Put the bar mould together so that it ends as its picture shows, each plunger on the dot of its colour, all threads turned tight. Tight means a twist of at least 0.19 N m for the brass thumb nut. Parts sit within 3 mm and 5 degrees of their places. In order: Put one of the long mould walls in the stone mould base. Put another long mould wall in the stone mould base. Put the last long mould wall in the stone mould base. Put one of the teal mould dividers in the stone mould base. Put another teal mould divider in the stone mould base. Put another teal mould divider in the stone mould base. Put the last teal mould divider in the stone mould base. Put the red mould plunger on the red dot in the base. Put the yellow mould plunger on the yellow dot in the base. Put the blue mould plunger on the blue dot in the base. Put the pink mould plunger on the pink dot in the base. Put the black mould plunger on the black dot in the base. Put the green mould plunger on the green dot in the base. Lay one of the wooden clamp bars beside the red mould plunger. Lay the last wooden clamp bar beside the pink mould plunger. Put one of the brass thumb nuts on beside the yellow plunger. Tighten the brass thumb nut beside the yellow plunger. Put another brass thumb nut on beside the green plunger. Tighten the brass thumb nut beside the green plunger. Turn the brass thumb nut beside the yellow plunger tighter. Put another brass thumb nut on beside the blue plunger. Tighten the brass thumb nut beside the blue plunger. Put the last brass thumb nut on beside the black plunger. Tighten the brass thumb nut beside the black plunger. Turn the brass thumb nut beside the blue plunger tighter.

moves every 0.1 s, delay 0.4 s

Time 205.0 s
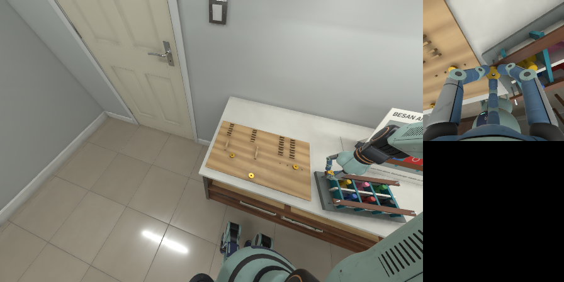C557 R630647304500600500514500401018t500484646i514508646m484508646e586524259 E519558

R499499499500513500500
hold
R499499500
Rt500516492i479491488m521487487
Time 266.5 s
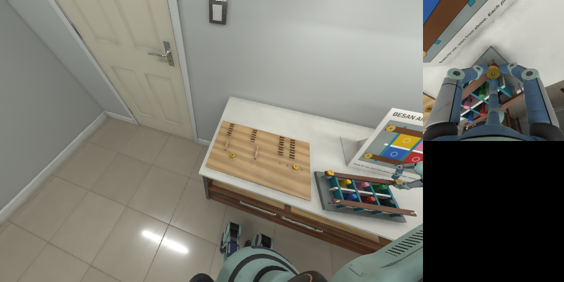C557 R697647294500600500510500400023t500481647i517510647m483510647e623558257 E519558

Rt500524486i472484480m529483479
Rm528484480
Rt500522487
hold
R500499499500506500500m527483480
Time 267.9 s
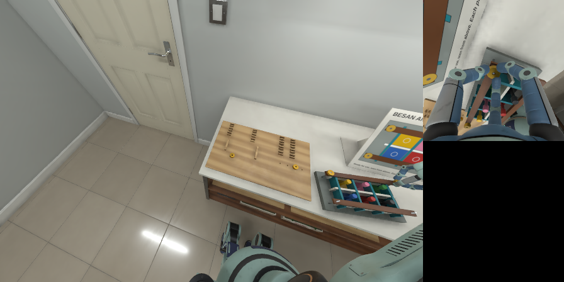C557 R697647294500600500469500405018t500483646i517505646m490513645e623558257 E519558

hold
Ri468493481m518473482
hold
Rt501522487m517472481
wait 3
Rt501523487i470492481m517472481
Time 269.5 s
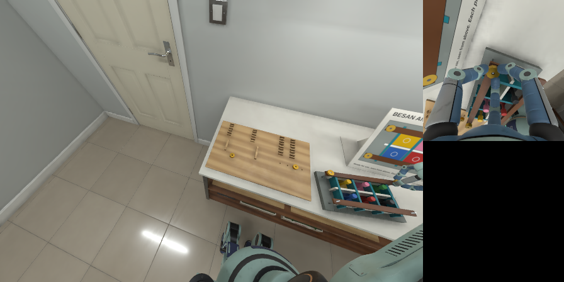C557 R697647294500600500469500405021t500480647i516508646m487512646e623558257 E519558

Rt500499500m496499500
hold
hold
R500497500i500501500m499500500
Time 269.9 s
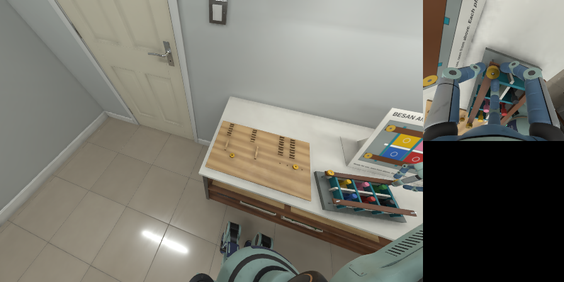C557 R697647294500600500468500405035t500473647i522512646m479514646e623558257 E519558

R500493500
R498483501500497500500
R495476501500491500500
R487481502500476500500
R478491504500460500500
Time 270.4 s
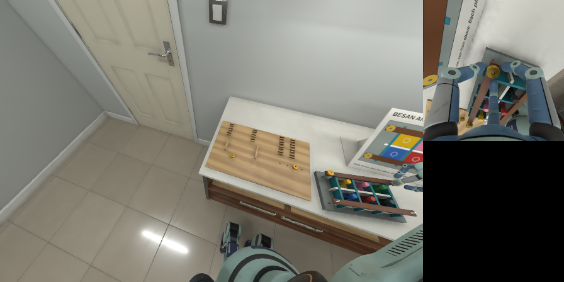C557 R697646294500600500468500405036t500474647i523513646m477513646e623557257 E519558

R474497505500453500500
R473499504499451500500
R473500504499450500500
R473500504500451500500
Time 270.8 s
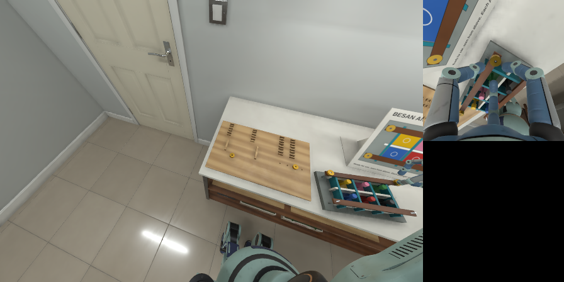C557 R691638295500600500502500400037t500474647i523513646m477514646e618549257 E519558

R473500504500450500500
R473500505499451501500
R473500505499450501500
R474500504499452500500
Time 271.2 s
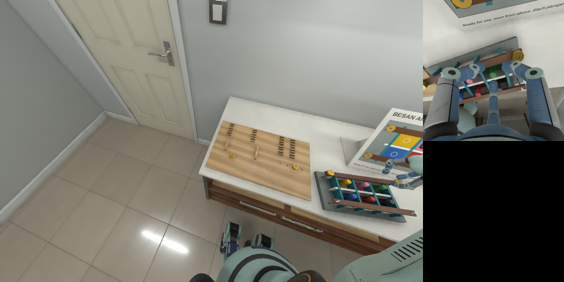C557 R680638297501600500569500428037t500474647i523513646m477513646e610540257 E519558

R473499504500452500500
R473499505500451500500
R473500505499451501500
R474500504499451501500
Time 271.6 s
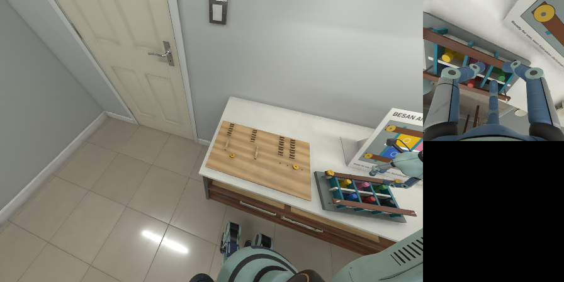C557 R668638298500600500600500493037t500474647i523513646m477513646e604534258 E519558

R474500504500450500500
R474500504500451500500
R473500505499451500500
R473500505499452500500
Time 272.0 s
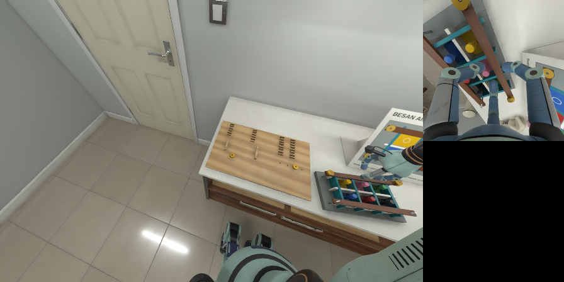C557 R656638300500600500578500562037t500474647i523513646m477513646e597529257 E519558

R472500505499450500500
R473499504500450500500
R474500504500451501500
R475501505499454500500
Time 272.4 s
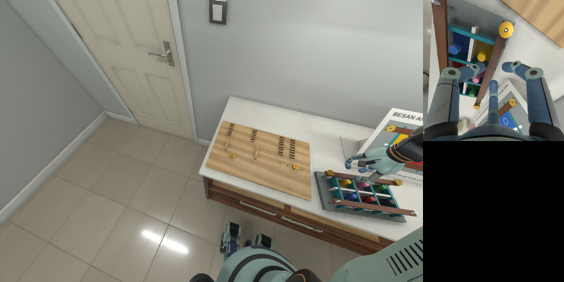C557 R645638302500600500517500599037t500474647i523513646m477513646e590525257 E519558

R482506503499466500500
R488510502500478500500
R495507501500490501500
hold
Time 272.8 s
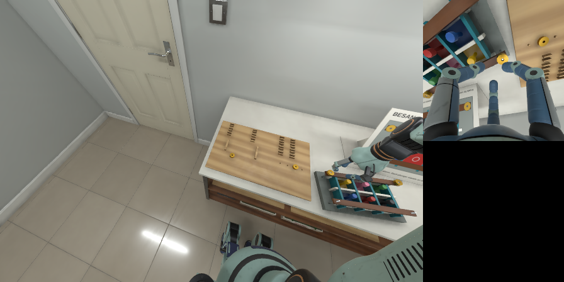C557 R633638304500600500447500585037t500474647i523513646m477513646e584522256 E519558

R500500500500500500500
hold
hold
R499505499500492500500
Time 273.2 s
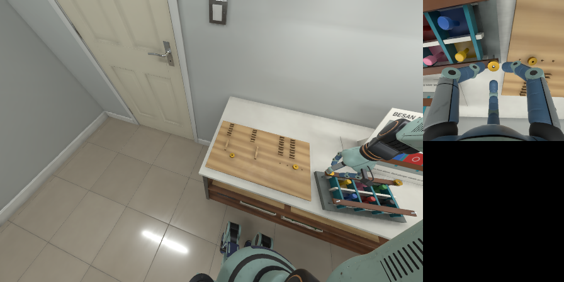C557 R630641304500600500431500572037t500474647i523513646m477513646e584522257 E519558

R499510499500484500500
R500514500500487500500
R500514500
R500509500500499500500
R500503500
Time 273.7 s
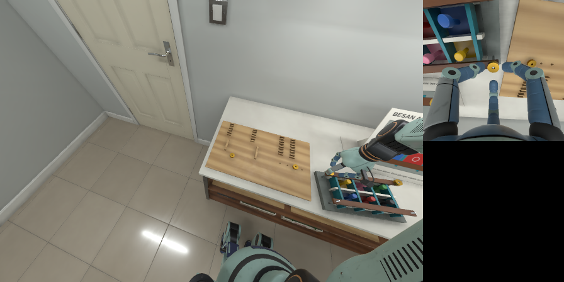C557 R630643304500600500423500564037t500474647i523513646m477513646e585523258 E519558

hold
hold
Rt500505500i497498500m504498500
hold
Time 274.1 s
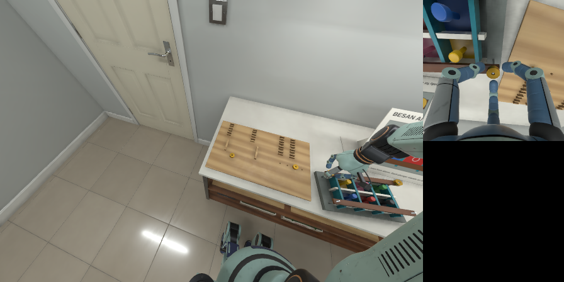C557 R630647304500600500420500560037t500474647i523513646m477513646e586524260 E519558

Rt500505500i497498500m504498500
Rt500505500i497498500m504497500
Rt500505500i497498500
Rt500501500i497498500m504497500
Ri496498500m504498500
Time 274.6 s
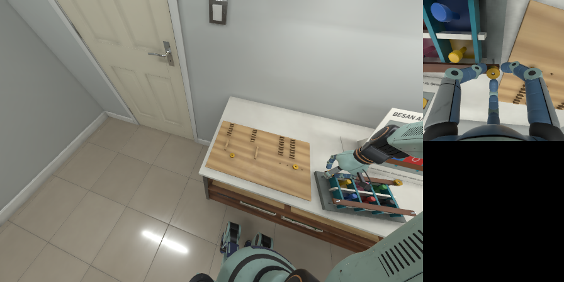C557 R630647304500600500420500560029t500479647i520511646m481512646e586524259 E519558

Rt500499499m500501500
Rt500506498i495498498m505497497
Rt500515493i485492491m516491490
Rt500519491i481489488m521488487
Rt500517492m520488488
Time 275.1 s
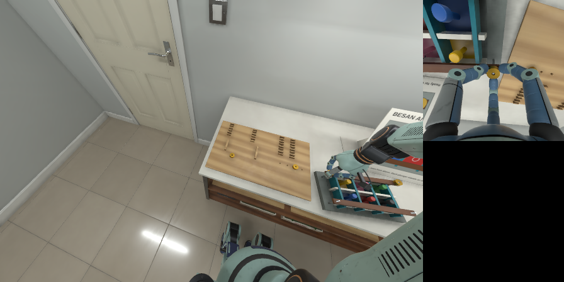C557 R630647304500600500420500560021t500481646i516509646m484509646e586524260 E519558

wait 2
R500500500500505500500m519488489
R500500500500513500500
R500499500500519500500
R499500500500521500500
R499500500500521500500i481490489m516485489
R499500499500520500500t500518491i479490488m517484488
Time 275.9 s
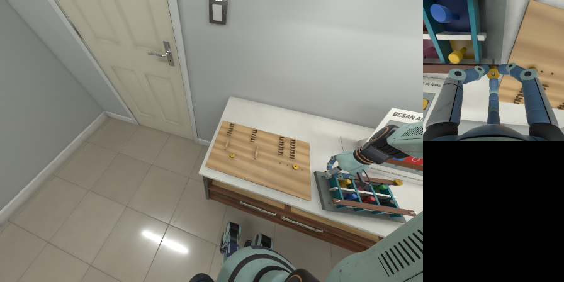C557 R630647304500600500424500565019t500483646i515508646m486510646e586524260 E519558

R499500499501521500500t500520489i477489485m519483485
R499500499501521501500t500522488i474487483m522481483
R499500499500521501500t500523487i474486482m523480482
R499500500500521500500i474486482
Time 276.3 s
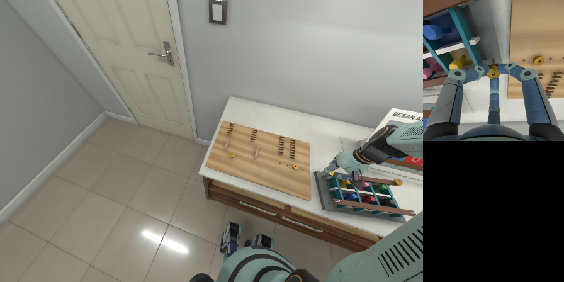C557 R630647304500600500447500585018t500483646i516508646m487510646e586524260 E519558

R499499500500521500500
R499499499500521500500
R499500499500522500500
R499500499500522501500
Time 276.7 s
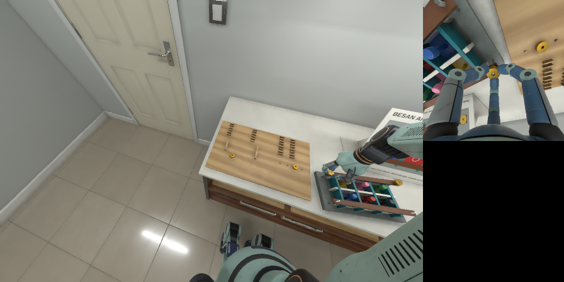C557 R630647304500600500475500597018t500483646i515508645m487510646e586524259 E519558

R499499499500521501500
R499499500500521500500m523479481
R499500500501521500500
R499500499501521500500
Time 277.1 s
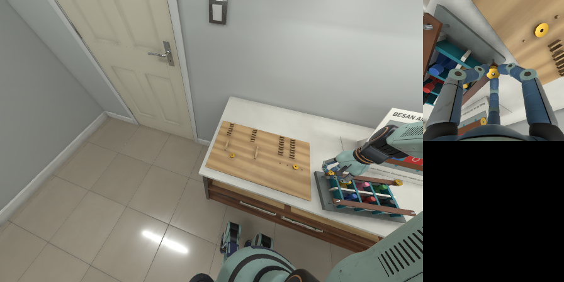C557 R630647304500600500507500600018t500483646i515508645m487510646e586524260 E519558

R499499499500521500500
R499499500500521500500
R499500500500521500500
R499500499500521500500m522478481
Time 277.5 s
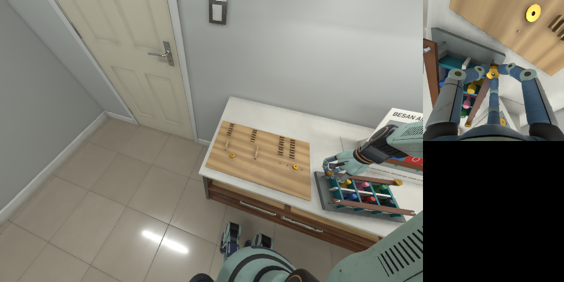C557 R630647304500600500537500593018t500483646i515508645m487509646e586524260 E519558

R499499500500517501500
hold
R499500499501502500500
hold
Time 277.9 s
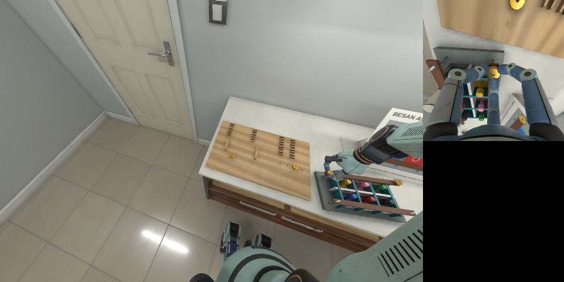C557 R630647304500600500564500577018t500483646i515508645m487510646e586524260 E519558

hold
R499499500500508500500
R499499500500516500500
R499500500500519500500
